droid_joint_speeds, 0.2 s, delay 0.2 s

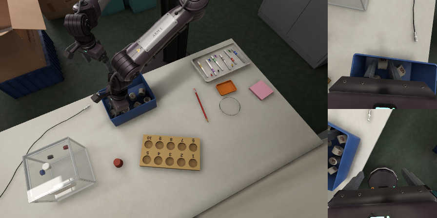R joints 26 -10 -18 78 -5 -106 25, 551 -38 95, 0 0 -100, 0 -100 0, 110. L joints 66 15 -78 39 -52 -13 73, 689 125 22, 32 -18 -93, -49 -87 0, 35. Torso joints 782. Camera 863 489 745, -36 -23 -90, -49 87 -3

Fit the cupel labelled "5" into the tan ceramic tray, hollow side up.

[0.00, 0.00, 0.00, 0.00, 0.00, 0.00, 0.00, 0.00, 0.00, 0.00, 0.00, 0.00, 0.00, 0.00, 0.00, 0.87, 0.000]
